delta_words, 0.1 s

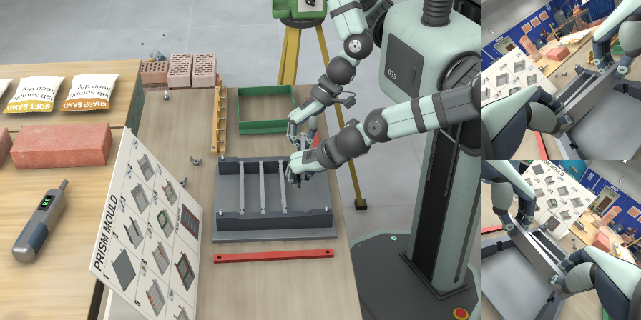R 108 939 1220, 0 96 -28, -99 -4 -14, 4, tips 14 32 104, 17 49 105, 3 47 106, -10 44 102. L 98 937 1099, -2 96 29, 98 7 -16, 4, tips 15 -30 105, 16 -47 105, 3 -47 105, -11 -43 102. Base. Camera 1065, -3 63 78, 100 5 0

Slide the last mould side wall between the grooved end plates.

R up 1 away 2 tipaway 0 close 4t495524488i500486494m501491495r500497498 L up 1 near 2 ccw 1 close 4t495473487i500513494m501506497r502507497 B500500500
